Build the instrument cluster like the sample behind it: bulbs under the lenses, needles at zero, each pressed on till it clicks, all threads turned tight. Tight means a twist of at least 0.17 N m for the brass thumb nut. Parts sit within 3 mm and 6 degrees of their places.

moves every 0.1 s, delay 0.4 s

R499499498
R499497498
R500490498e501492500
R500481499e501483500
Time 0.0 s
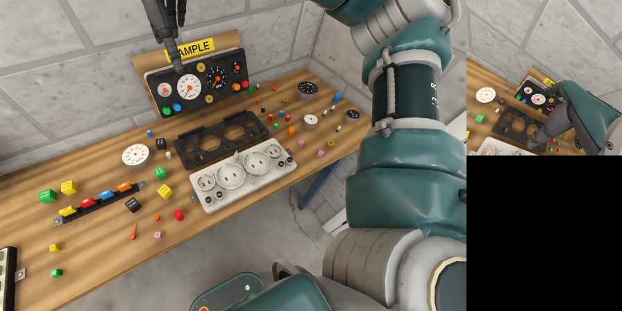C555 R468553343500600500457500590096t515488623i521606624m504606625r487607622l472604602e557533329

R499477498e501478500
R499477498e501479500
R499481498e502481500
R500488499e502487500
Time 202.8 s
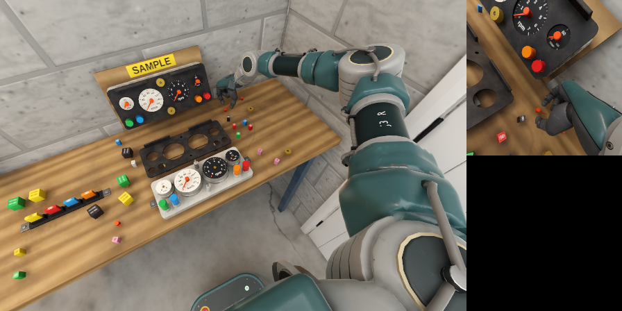C555 R489639406499600500424499565013t515527624i515568626m506543574r490540566l479539559e556560331

hold
hold
hold
hold
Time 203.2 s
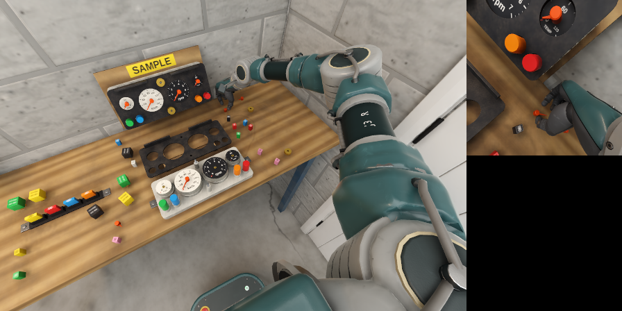C555 R488643408499600500430499571013t515527624i515568626m506543574r490540566l479539559e553561332

hold
R499498497
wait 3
R500502498
R500504498500501500500
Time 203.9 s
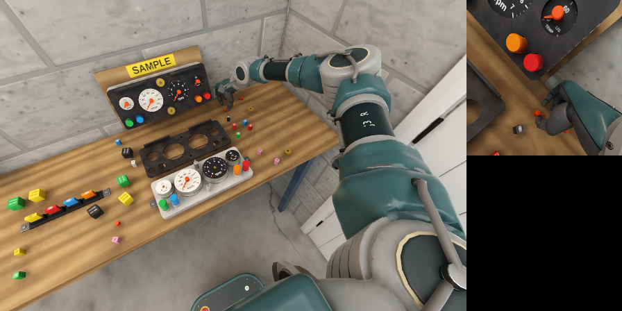C555 R488643408499600501429499571013t515527624i515568626m506543574r490540566l479539559e553561332

R500507498
R500509499
R500508499
R499505498
R499502498
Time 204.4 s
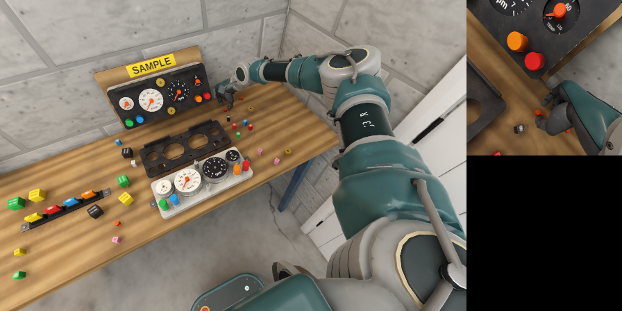C555 R488644408499600500430499571013t515527624i515568626m506543574r490540566l479539559e553562332

hold
hold
Rt500504500i500495500
hold
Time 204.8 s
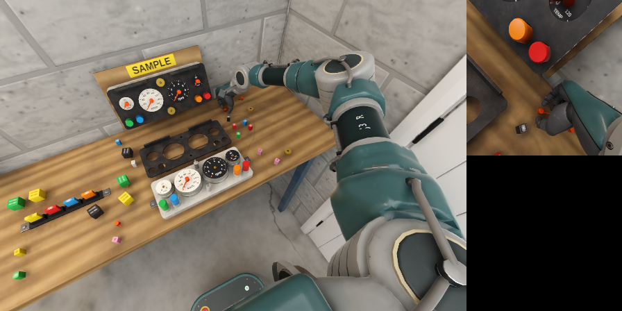C555 R488648408499600500430499572013t515527624i515567626m506543574r490540566l479539559e552564332

Ri500494500
Rt500503501i501493500
Ri501493500
R501501497500500499500t500504500i501492499
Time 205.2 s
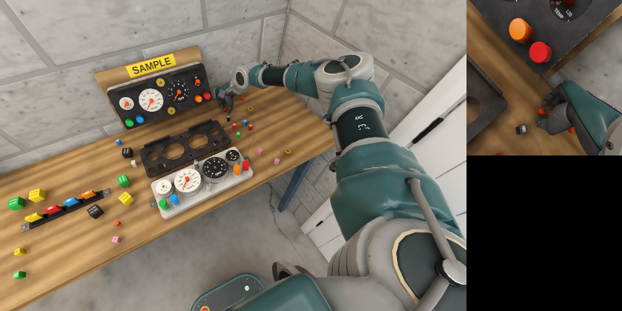C555 R488647408499600501430499572009t515530624i515565626m506543574r490540566l479539559e552564332

Rt500506499i501492499
Rt500504499
Rt501505499i501494498m500500499r500500499l500500499
Ri501493497m500500497r500500497l500501498
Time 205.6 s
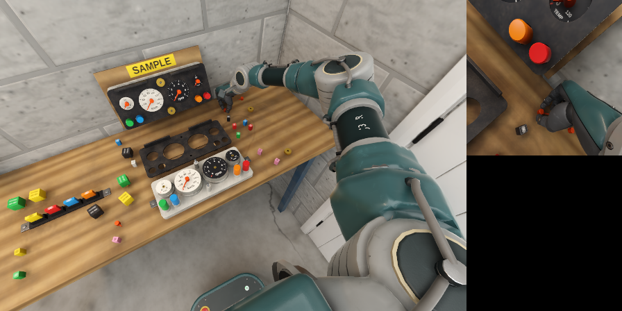C555 R488647408499600501430499572003t515533625i516559626m506543574r490540566l479539559e552564332

R501499497l501500497
R501495496500499500500i501494498m500500497r500500497l501501498
R503487491500494500500m500500497l500501498
R506479483500487500500
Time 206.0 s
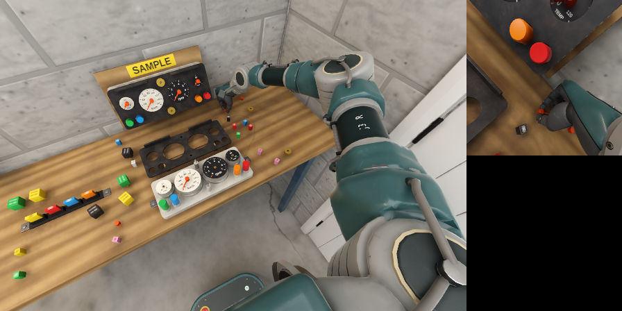C555 R488647408499600501430499572001t515534625i516557626m506543573r490540565l478539558e552564332

R510475474500479500500i501495499m500500498r499501498e527493493
R514475467500472500500
R514476464500468500500
R513480463499467500500
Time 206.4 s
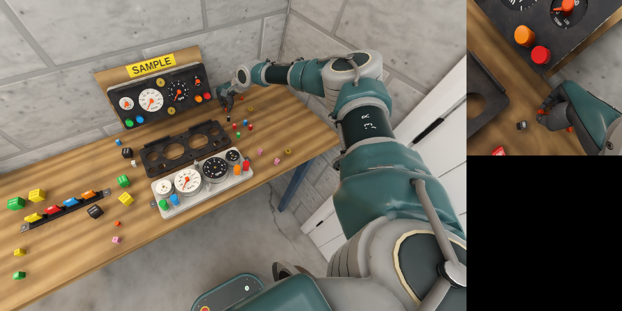C555 R490643405499600501424499564002t515533625i516557626m506543570r491540562l479540556e558562330

R512484464499466500500
R510487465499466500500
R508490466499467500500e505500497
R507494467499467499500e499499501
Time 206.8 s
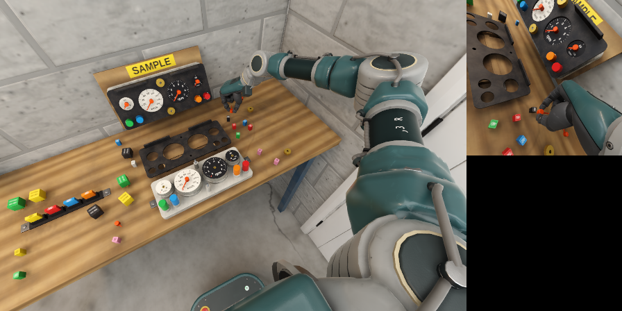C555 R496633391500600501403499525002t515533625i516557626m507543568r490541561l478540555e570561326

R506496468499466499500e496501502
R504499469499466500500e493503504
R502500470499467500500e491502504
R500500471499467499500e490502504
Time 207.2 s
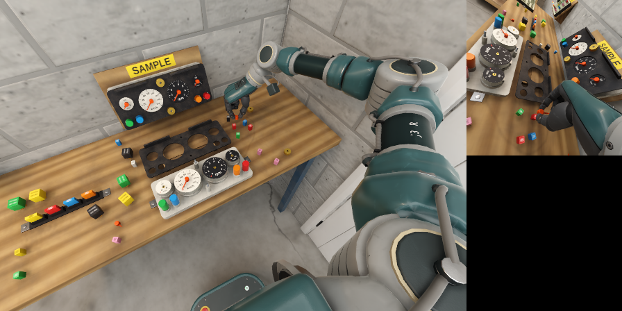C555 R500629377500600502403500476002t515533625i516557626m507543568r490541561l478540555e574561324

R498500471499467499500e487501506
R497500473499467499500e485501507
R495498474499467500500e484500507
R494499475500467500500e482500508
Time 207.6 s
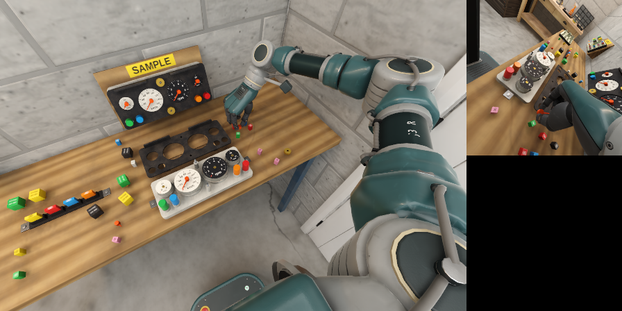C555 R501629364499600501427500432002t515533625i516557626m507543568r490541561l478540555e571561325

R492500476500468500500
R490500477500468499500
R489501478500467499500
R487502479500467500500e475500508
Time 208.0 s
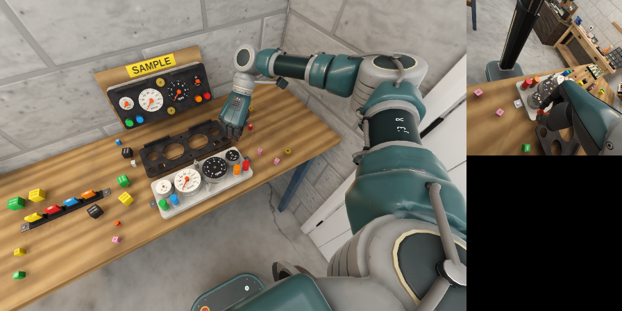C555 R500629353499600501469500405002t515533625i516557626m507543568r490541561l478540555e566561328

R485503480499468500500e475497507
R484502481499468499500
R482503482500468499500
R480503482500467500500
